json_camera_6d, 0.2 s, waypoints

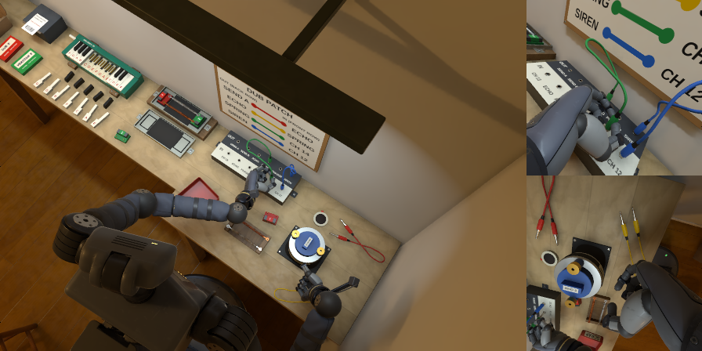R 128 297 1471, -44 -59 67, 23 65 73, 12, tips 17 27 106, 17 66 108, 7 43 74, -10 40 66, -21 40 59. L 39 4 1682, 81 -12 57, 36 87 -33, 1, tips 19 -35 106, 19 -56 107, 7 -45 63, -10 -43 56, -22 -42 51. Base. Camera 1647, 2 -37 -93
{"right": {"position": [0.128, 0.297, 1.471], "rotation": [0.867, -0.475, 0.152, 0.229, 0.649, 0.726], "gripper": 0.012, "thumb": [0.017, 0.027, 0.106], "index": [0.017, 0.066, 0.108], "middle": [0.007, 0.043, 0.074], "ring": [-0.010, 0.040, 0.066], "little": [-0.021, 0.040, 0.059]}, "left": {"position": [0.039, 0.004, 1.682], "rotation": [0.456, -0.470, -0.756, 0.358, 0.874, -0.328], "gripper": 0.001, "thumb": [0.019, -0.035, 0.106], "index": [0.019, -0.056, 0.107], "middle": [0.007, -0.045, 0.063], "ring": [-0.010, -0.043, 0.056], "little": [-0.022, -0.042, 0.051]}, "base": [0.000, 0.000, 0.000]}

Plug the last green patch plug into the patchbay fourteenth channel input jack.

{"right": {"position": [0.128, 0.297, 1.471], "rotation": [0.867, -0.475, 0.152, 0.229, 0.649, 0.725], "gripper": 0.013, "thumb": [0.017, 0.027, 0.106], "index": [0.018, 0.066, 0.108], "middle": [0.007, 0.043, 0.074], "ring": [-0.010, 0.040, 0.067], "little": [-0.021, 0.040, 0.059]}, "left": {"position": [0.039, 0.007, 1.690], "rotation": [0.496, -0.478, -0.725, 0.357, 0.873, -0.332], "gripper": 0.000, "thumb": [0.022, -0.057, 0.092], "index": [0.024, -0.036, 0.092], "middle": [0.007, -0.044, 0.063], "ring": [-0.010, -0.043, 0.055], "little": [-0.021, -0.041, 0.051]}, "base": [0.000, 0.000, 0.000]}
